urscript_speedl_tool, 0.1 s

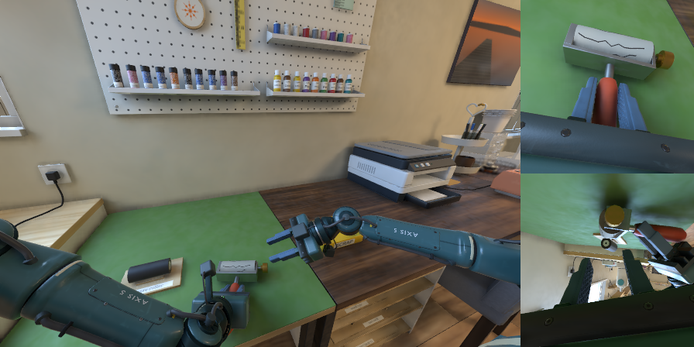R 35 370 370, -87 49 5, 12 31 -94, 40. L -67 446 308, 13 59 80, 99 -10 -9, 27. Base. Camera 1233, 0 36 93, 100 0 0

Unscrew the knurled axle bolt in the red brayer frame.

speedl(in_tool([0.102, 0.022, 0.051, 0.04, -0.21, 1.09]), a=5) # right
rq_move(163) # right
speedl(in_tool([-0.026, 0.000, 0.019, 0.06, 0.04, 0.07]), a=5) # left
rq_move(255) # left
set_base([0.000, 0.000, 0.00])
